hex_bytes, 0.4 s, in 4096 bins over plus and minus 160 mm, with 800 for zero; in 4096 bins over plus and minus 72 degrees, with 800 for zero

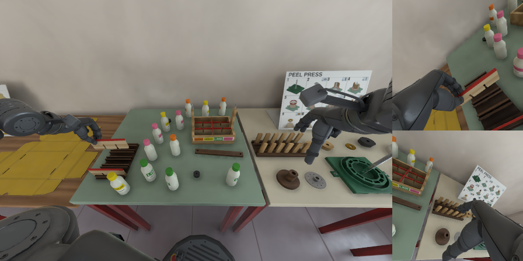R 288 273 235, 0 100 0, 35 0 94, 96, tips 15 -12 123, 24 105 124, 6 106 125, -10 40 66, -21 39 59. L -405 375 346, 0 100 0, -2 0 -100, 0, tips 15 -40 125, 24 -55 125, 7 -54 126, -10 -41 58, -22 -42 52. Base. Camera 514, -1 69 72, 100 2 0

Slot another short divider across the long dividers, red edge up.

7FD7FB7FE800800800000800800800800800800800800800800800800800800800A0C6F64047F97FD908FFF800800800800800800800800800800800800800800800800800800
